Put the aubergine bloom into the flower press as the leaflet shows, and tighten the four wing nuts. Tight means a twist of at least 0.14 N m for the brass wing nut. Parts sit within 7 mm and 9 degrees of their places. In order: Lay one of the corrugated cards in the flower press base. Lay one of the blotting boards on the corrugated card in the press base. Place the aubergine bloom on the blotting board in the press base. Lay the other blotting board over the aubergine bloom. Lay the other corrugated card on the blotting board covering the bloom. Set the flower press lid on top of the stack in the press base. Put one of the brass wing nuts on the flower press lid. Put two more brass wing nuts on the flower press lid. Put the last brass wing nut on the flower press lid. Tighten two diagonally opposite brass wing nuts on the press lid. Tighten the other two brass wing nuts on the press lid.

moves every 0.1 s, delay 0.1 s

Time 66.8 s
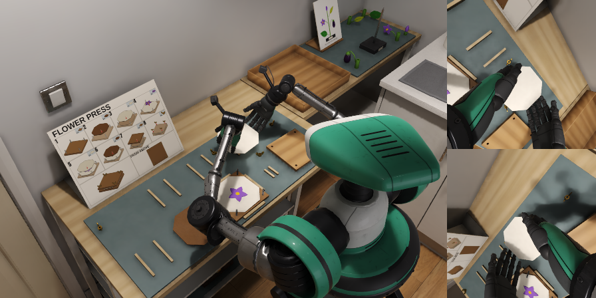C545 R518756536422543454510581558030t555604575i527643597m504653601r482645597l460623585e624747507 L514755530550543575559420506030t556396574i527357597m504346601r481354597l461380588e488737416

R497495444499500501500m500498503 L501494447m501504504r501504504e473511459
R497498438r501496505 L500497441r501504504e473510452
R497499436m500497504 L501498439r501504505
R497499436 L501499440501502498500
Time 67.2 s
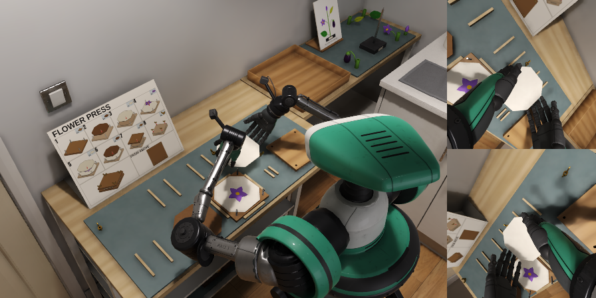C545 R517755514422543455511580558030t555604575i527643597m504653602r482645597l460623585e628751505 L513754508550543575560420506029t556396574i527357597m505347602r482356598l461380588e478740398

R497500436 L501499440
R496500437 L501499441r500504504
R496500440 L501500444
R497501449r500496504 L501502453e492495452
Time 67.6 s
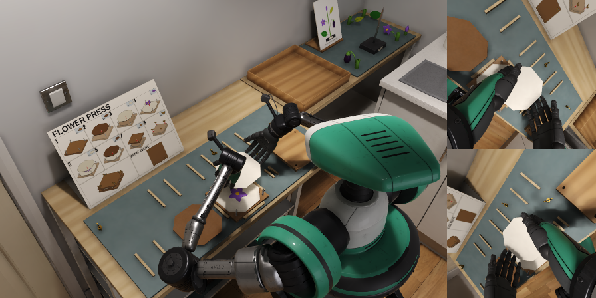C545 R517756490422543455511580559030t555604575i527643597m504653602r483645597l460623585e626755502 L512754484550543575559420506029t556396574i527357597m505347602r482355598l461379588e473742377

R498502460 L502503464m500502503
R498503474 L502502479
R498503486 L502502490
R498502493 Lm500502503
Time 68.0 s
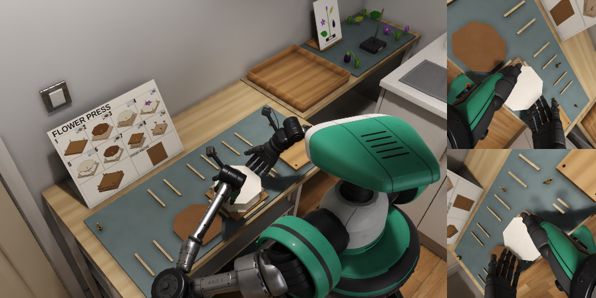C545 R516757479422543455511580559030t555604575i527643597m504653602r483644598l460623585e623758500 L512755473551543575559420506030t556396574i527357597m505346602r482355597l461379588e471740366

L503500500m500503503r501503504
Rm500498502l500499501 Lm500504504
hold
Rr499497504
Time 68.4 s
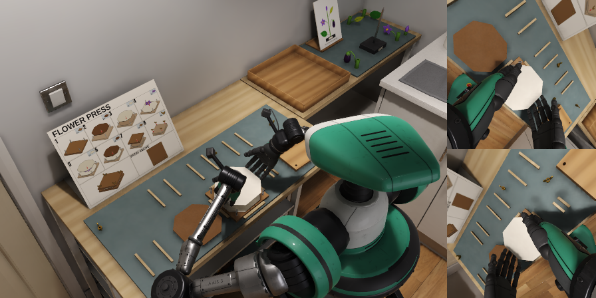C545 R516757479422543455510580558030t555604575i527643597m505653602r483645597l460622585e623758500 L512756473551543575559420506030t556396574i527357597m504346601r483355597l461379588e471740365

hold
hold
R498500497499500502500r500497504 L502500501r500503503
R498501496r500496504 L501501500
R498503496499501501500r500495505 L501503500m499503504r500504504
